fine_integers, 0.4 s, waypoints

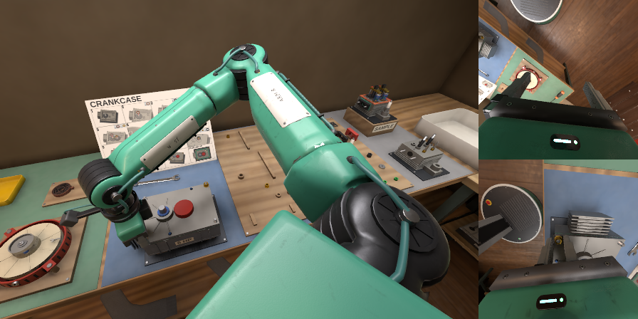R 459 -93 100, 0 -1 -100, 96 -29 0, 22. L 465 317 428, 0 0 -100, 0 100 0, 110. Base. Head -49 42. Camera 110 -61 598, 49 -56 -67, -75 -66 0
45876,-9296,10038,25123,18732,-119,2196,46470,31695,42819,3,-31398,9,11000,0,0,0,-8493,7391

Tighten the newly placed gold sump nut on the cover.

45924,-9303,9965,14678,27717,-113,2196,46491,31681,42808,4,-31405,-2,11000,9,-7,4,-8467,7392
